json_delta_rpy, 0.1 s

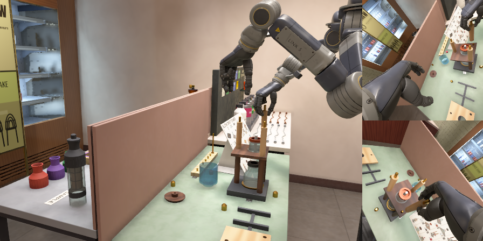R 360 -6 340, 0 0 -100, 88 48 0, 16, tips 14 32 124, 23 62 125, 6 63 125, -10 43 56, -22 42 51. L 419 369 473, 0 0 -100, -77 64 0, 72, tips 16 -3 124, 24 -90 126, 7 -90 125, -10 -40 66, -21 -39 59. Base. Camera 263 1254 559, 35 -91 -21, -93 -36 1

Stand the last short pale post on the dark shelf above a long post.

{"right": {"position": {"x": -0.6, "y": -0.3, "z": -2.3}, "grip": 0.01}}
